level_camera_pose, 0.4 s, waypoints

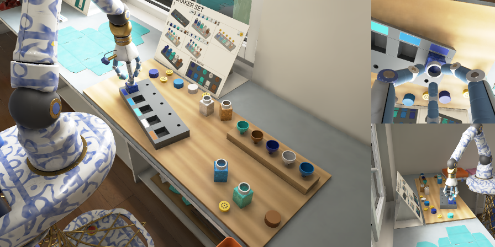R -226 688 980, 1 100 0, -32 0 95, 33, tips 0 -25 146, 21 12 146, -21 12 146. Base. Camera 798, -2 69 72, 100 2 0
R443672495501600500468500595033t500500500i500500500m500500500 B500500500

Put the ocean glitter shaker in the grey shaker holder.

R457669478502600500468501595047t500494500i507504501m494503500
